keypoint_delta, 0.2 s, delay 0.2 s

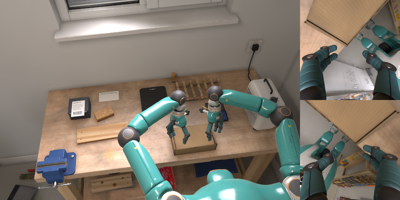R 277 1171 735, 6 94 -35, 63 24 74, 63, tips 0 -41 145, 12 40 147, -12 40 147. L 97 1174 718, 2 94 -33, 71 -24 -67, 62, tips 0 40 146, 12 -39 146, -12 -39 146. Base. Camera 2194, -3 77 64, 100 4 0

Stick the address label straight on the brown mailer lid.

R499501500497498497503500504t500500500i500499500m500500500 L499500500504499497498501503t500500500i500500500m500501501 B513537503
